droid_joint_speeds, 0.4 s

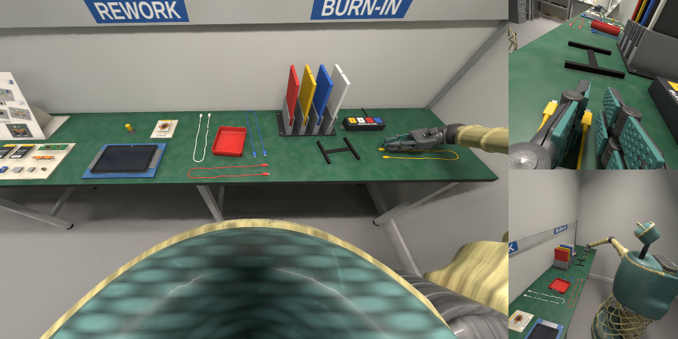R joints 114 68 24 66 8 -91 53, 666 -633 39, 4 96 -29, 100 -4 0, 18. Torso joints 549. Base. Camera 123 -16 609, 58 1 -81, 0 -100 -1

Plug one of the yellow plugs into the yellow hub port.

[-0.03, -0.01, 0.00, 0.00, 0.01, 0.01, -0.03, 0.84, 0.000, 0.000, 0.000, 0.000]
